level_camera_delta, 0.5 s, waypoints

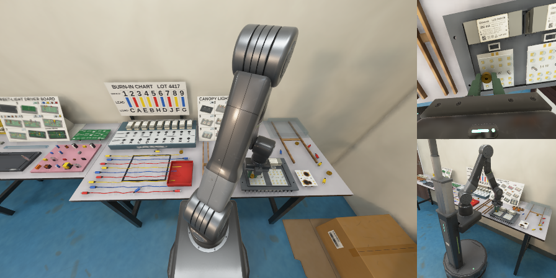R 229 649 381, 0 100 1, 100 0 -8, 22. Base. Head 0 45. Camera 709, 0 71 71, 100 0 0

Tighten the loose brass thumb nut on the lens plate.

R501500499500528500515 B500500500
